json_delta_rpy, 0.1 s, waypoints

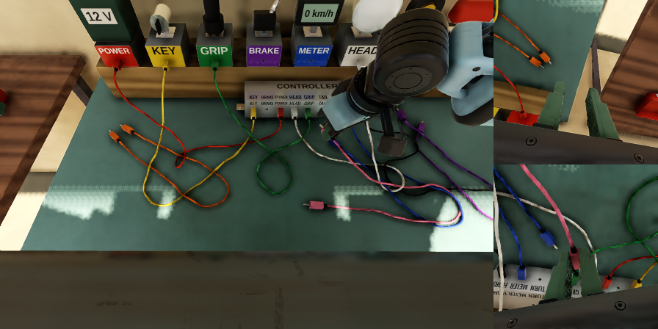R 480 -171 87, 22 8 -97, -43 90 -2, 11. L 441 402 200, 31 -1 -95, 1 100 -1, 27. Base. Head 0 60. Camera 192 0 459, 50 0 -87, 0 -100 0

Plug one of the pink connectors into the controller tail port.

{"right": {"position": {"x": 26.5, "y": -10.7, "z": -14.7}, "rotation": {"roll": 1.4, "pitch": -2.6, "yaw": -17.3}, "grip": 0.00}, "left": {"position": {"x": 0.4, "y": -1.0, "z": -0.3}}, "base": {"forward": 0.3, "left": -0.1, "turn_left": 0.0}, "head": {"pan": 0.9, "tilt": -0.2}}
